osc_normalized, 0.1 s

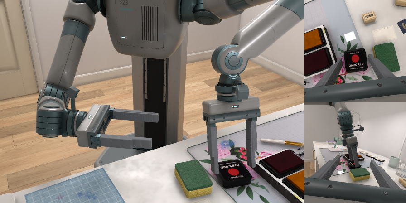R 600 206 123, -17 98 0, 98 17 0, 100. L 567 411 42, 29 18 -94, 53 -85 0, 86. Camera 1213 421 565, -83 -28 -49, -32 95 0

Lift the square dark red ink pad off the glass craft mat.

[0.000, 0.000, 0.000, 0.000, 0.000, 0.000, -0.57, 0.000, -0.002, -0.004, 0.000, 0.000, 0.000, -0.34]
